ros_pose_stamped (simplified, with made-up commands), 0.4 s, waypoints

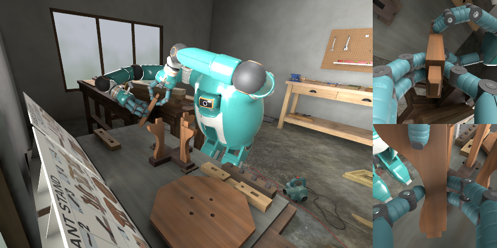R 460 -89 984, -53 70 -47, 79 61 2, 26, tips 0 -21 145, 12 21 147, -12 21 146. L 426 -66 1040, 15 -49 -86, 57 -66 48, 14, tips 0 15 144, 12 -16 146, -12 -15 146. Base. Camera 870 629 1248, -63 -69 -36, -75 66 5
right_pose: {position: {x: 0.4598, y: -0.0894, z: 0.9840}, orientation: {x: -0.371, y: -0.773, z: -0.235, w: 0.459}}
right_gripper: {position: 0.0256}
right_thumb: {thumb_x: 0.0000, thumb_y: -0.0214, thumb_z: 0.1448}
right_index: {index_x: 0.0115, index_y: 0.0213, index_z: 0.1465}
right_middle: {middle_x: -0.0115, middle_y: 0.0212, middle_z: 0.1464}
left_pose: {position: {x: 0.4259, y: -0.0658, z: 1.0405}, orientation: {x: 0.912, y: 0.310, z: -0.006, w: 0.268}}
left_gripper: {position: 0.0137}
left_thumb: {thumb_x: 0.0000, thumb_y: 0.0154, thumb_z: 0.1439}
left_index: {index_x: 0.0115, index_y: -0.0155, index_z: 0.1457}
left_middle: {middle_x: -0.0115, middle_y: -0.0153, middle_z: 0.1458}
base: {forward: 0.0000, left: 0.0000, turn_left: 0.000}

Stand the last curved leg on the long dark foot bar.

right_pose: {position: {x: 0.4724, y: -0.1061, z: 0.9955}, orientation: {x: -0.369, y: -0.774, z: -0.234, w: 0.458}}
right_gripper: {position: 0.0425}
right_thumb: {thumb_x: 0.0000, thumb_y: -0.0296, thumb_z: 0.1447}
right_index: {index_x: 0.0115, index_y: 0.0291, index_z: 0.1465}
right_middle: {middle_x: -0.0115, middle_y: 0.0290, middle_z: 0.1463}
left_pose: {position: {x: 0.4280, y: -0.0579, z: 1.0401}, orientation: {x: 0.897, y: 0.364, z: -0.021, w: 0.248}}
left_gripper: {position: 0.0000}
left_thumb: {thumb_x: 0.0000, thumb_y: -0.0096, thumb_z: 0.1308}
left_index: {index_x: 0.0115, index_y: 0.0055, index_z: 0.1366}
left_middle: {middle_x: -0.0115, middle_y: 0.0062, middle_z: 0.1362}
base: {forward: 0.0001, left: 0.0001, turn_left: 0.000}
